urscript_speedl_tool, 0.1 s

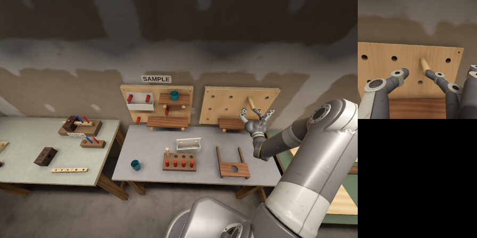R 455 641 605, 9 -1 100, 100 -1 -9, 41, tips 0 -33 176, 30 124 158, 0 31 178, -30 125 157. Base. Head 28 50. Camera 1046, 0 76 64, 100 0 0

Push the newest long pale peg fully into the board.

speedl(in_tool([-0.017, -0.031, -0.139, 0.02, -0.09, -0.01]), a=5)
rq_move(168)
set_thumb([0.000, 0.000, 0.000])
set_index([0.000, 0.000, 0.000])
set_middle([0.000, 0.000, 0.000])
set_ring([0.000, 0.000, 0.000])
set_base([0.004, 0.000, 0.01])
set_head([0.00, 0.00])
